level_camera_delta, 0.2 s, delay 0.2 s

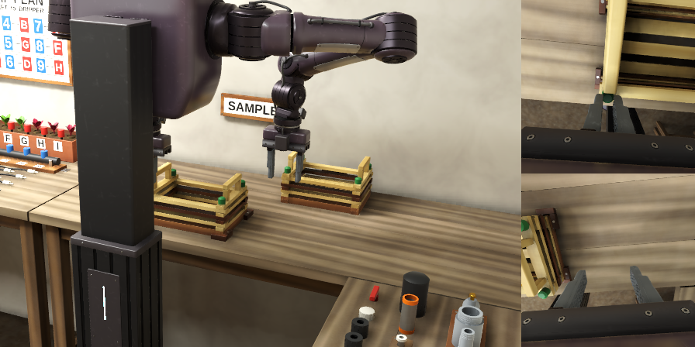R 82 566 1604, 0 100 0, 94 0 -34, 61. L -272 608 1662, 0 100 -1, 94 0 -34, 14. Base. Camera 1535, 1 33 94, 100 -4 0

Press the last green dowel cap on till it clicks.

R500500500 L499507500500500500486 B500500500
